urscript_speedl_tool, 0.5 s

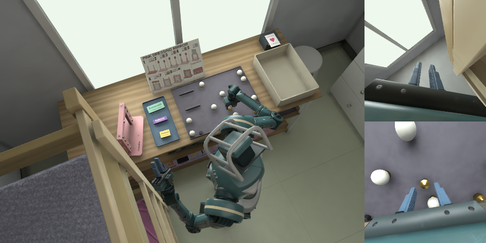R 232 1745 889, 0 100 0, 94 0 34, 46. L -195 1233 354, -30 -69 66, -42 -53 -74, 20. Base. Camera 1800, -5 91 41, 100 6 0

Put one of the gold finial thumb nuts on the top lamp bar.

speedl(in_tool([-0.001, -0.001, 0.054, 0.00, 0.00, 0.00]), a=5) # right
rq_move(238) # right
speedl(in_tool([0.000, 0.000, 0.000, 0.00, 0.00, 0.00]), a=5) # left
rq_move(208) # left
set_base([0.000, 0.000, 0.000])
